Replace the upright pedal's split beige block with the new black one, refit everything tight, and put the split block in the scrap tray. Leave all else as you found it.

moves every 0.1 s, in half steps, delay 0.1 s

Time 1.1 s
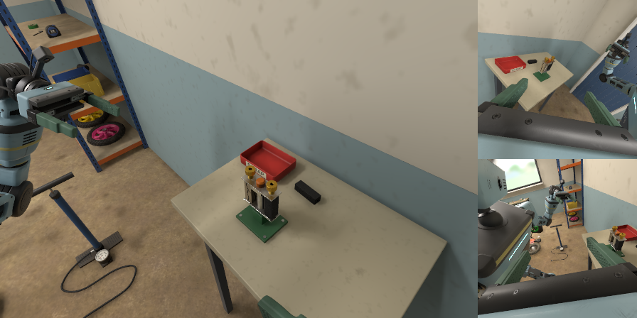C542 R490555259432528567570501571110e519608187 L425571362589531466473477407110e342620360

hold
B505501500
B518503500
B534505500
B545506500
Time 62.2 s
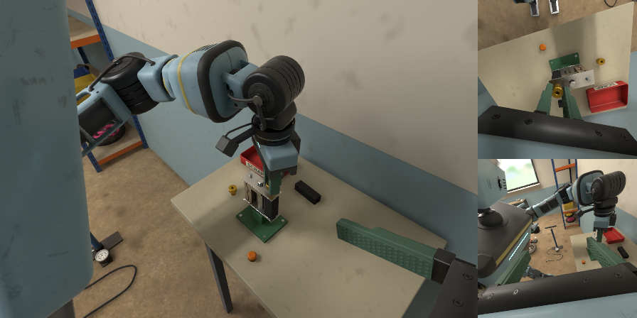C542 R509555276432528567570501571110e538608203 L510601337499600500460500592020e443557375

L501500502500390500500e496484498
L501500502501386497500
L499500503501388497500
L499500503500390500500e493480497
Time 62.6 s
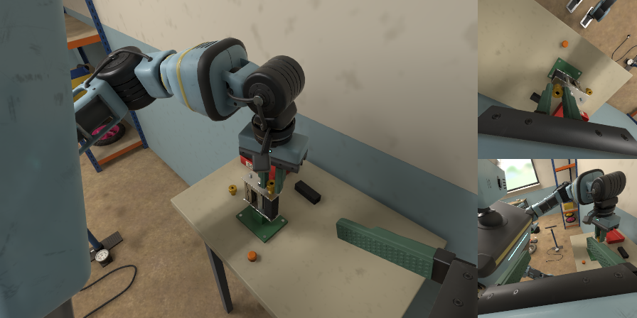C542 R509555276432528567570501571110e538608203 L510601337499600500405499532020e443554375

L499500503500388500500
L499500503500388500500
L499500503501388497500
L499500503501388497500
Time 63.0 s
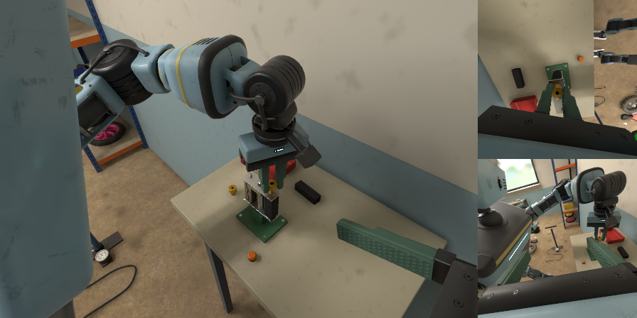C542 R509555276432528567570501571110e538608203 L510601337499600500412499452020e442550374

L499500503502388499500e494478494
L498500501500388500500
L498500501500388500500
L498500501502388499500
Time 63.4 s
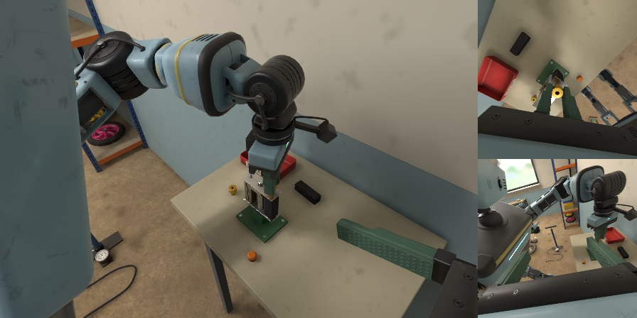C542 R509555276432528567570501571110e538608203 L510601338499600500477499403020e441546373

L498500501502388499500e495476492
L498500501500388500500
L498500501500388500500
L498498501502388499500e495474489
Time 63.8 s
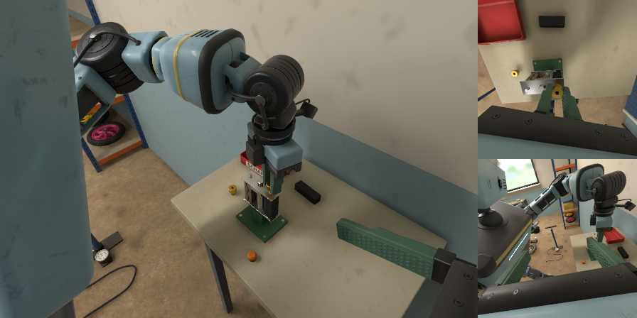C542 R509555276432528567570501571110e538608203 L510601338499600500557500418020e440542371

L500498500502388499500
L500498500502388499500
L500498500501390497500e495472484
L500498500501390497500
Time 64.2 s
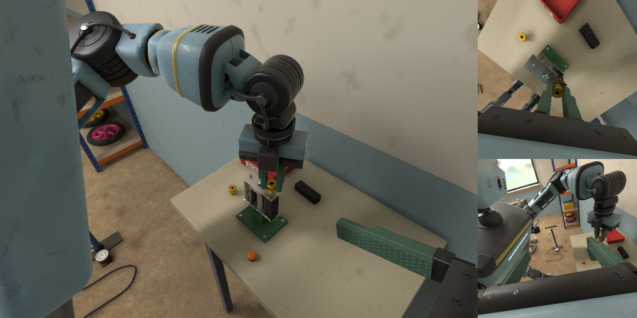C542 R509555276432528567570501571110e538608203 L510601338499600500599501488020e440537368

L500498500500390500500
L500498500500390500500
L500498500501396497500
L500498500500436500500
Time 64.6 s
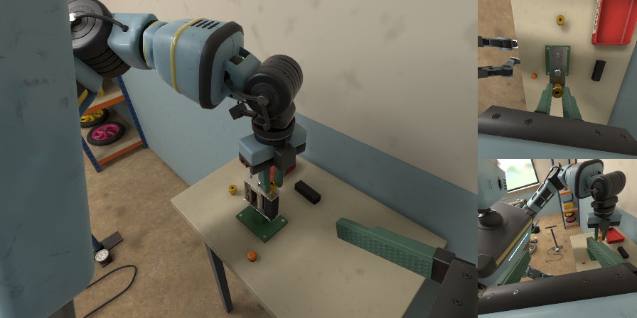C542 R509555276432528567570501571110e538608203 L510601338499600500577501564020e439532365

L500498500500478500500
hold
hold
L500498500500546500510e500504504
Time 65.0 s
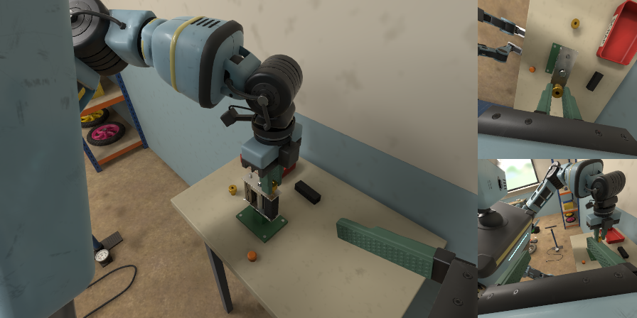C542 R509555276432528567570501571110e538608203 L510601338499600500570501572020e439531364

L500498500500594500500
L500498500500610500500
L500502500500610500500
L500502500500610500500
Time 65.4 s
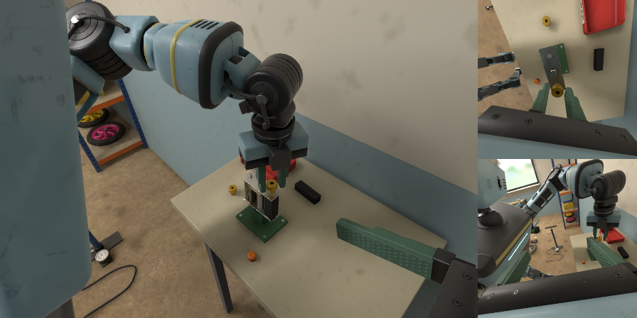C542 R509555276432528567570501571110e538608203 L510601338499600500600501493030e439536368

L500502500501610502500
L500502500501612502500e504520510
L500500500500608500500
L500500500500608500500
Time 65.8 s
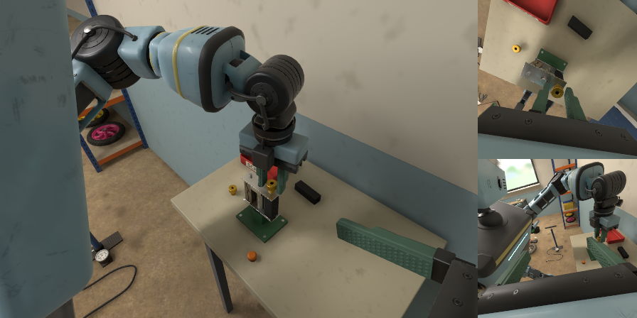C542 R509555276432528567570501571110e538608203 L510601338499600500570501428030e440541370

L498502501500610500500
L500500500500610500500e503518508
L500500500500612500500
L500500500501610502500
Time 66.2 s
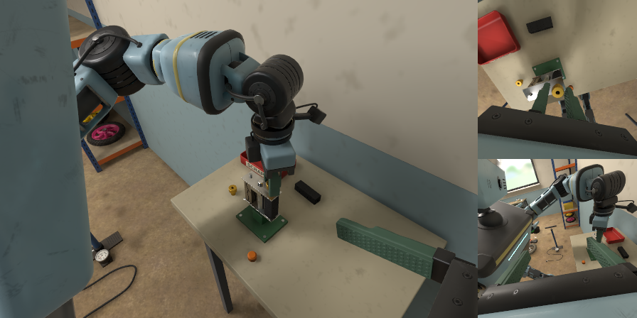C542 R509555276432528567570501571110e538608203 L510601338499600500493500400030e441546373

L500500500501608502500
L500500500500610500500e503516505
L500502500500610500500
L500500500500610500500
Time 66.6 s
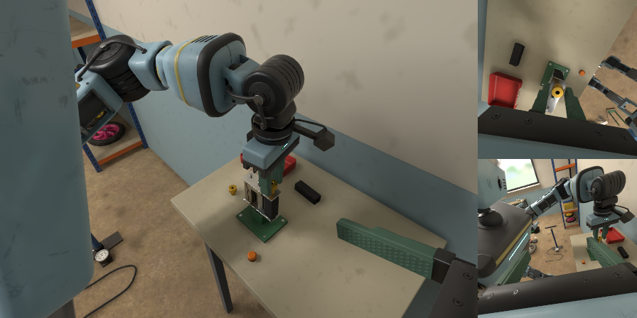C542 R509555276432528567570501571110e538608203 L510601338500600500421500438030e442550374

L500500500501610502500e500514504
L500500500501610502500
L500500500499610503500
L500500500498608501500e504512502
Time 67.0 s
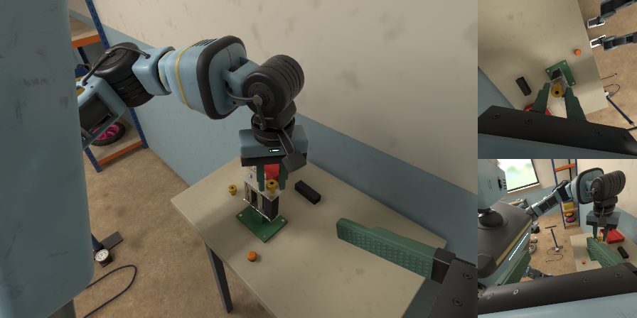C542 R509555276432528567570501571110e538608203 L510601338499600500402499518030e443553374

L500502500500608500500
L500500500500612500500
L500500500501610502500
L500500500501610502500e503510501
